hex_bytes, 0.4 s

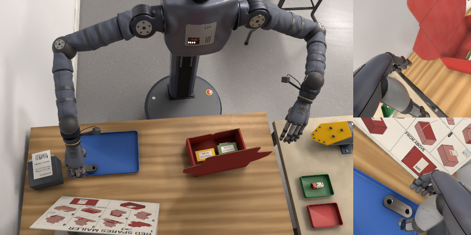R -345 1306 363, 2 100 2, 6 2 -100, 65, tips 15 7 124, 21 87 125, 4 87 125, -13 87 122, -27 89 109. L 497 1181 491, -11 97 -24, 38 26 89, 96, tips 15 12 123, 21 -106 124, 4 -106 125, -13 -106 122, -28 -104 102. Base. Camera 1383, 3 91 41, 100 -4 0

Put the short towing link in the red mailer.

7FC7F584E8008008006DA80087C80080079C8008007998008007A48008007947FD800800800800800800005800800800800800800800800800800800800800800800800800800
